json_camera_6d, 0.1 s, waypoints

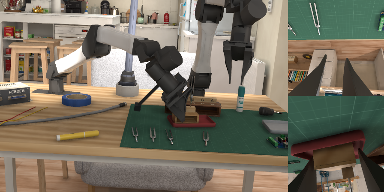R 119 66 1208, 66 71 23, -7 -25 97, 68. L 276 -47 1085, -19 95 -25, 95 10 -30, 30. Camera 371, 4 -97 -24
{"right": {"position": [0.119, 0.066, 1.208], "rotation": [-0.746, 0.657, 0.109, -0.075, -0.246, 0.966], "gripper": 0.068}, "left": {"position": [0.276, -0.047, 1.085], "rotation": [0.263, 0.293, 0.919, 0.947, 0.105, -0.304], "gripper": 0.030}}

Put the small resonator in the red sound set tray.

{"right": {"position": [0.116, 0.059, 1.209], "rotation": [-0.747, 0.654, 0.115, -0.070, -0.250, 0.966], "gripper": 0.068}, "left": {"position": [0.276, -0.047, 1.086], "rotation": [0.263, 0.292, 0.920, 0.947, 0.105, -0.304], "gripper": 0.030}}
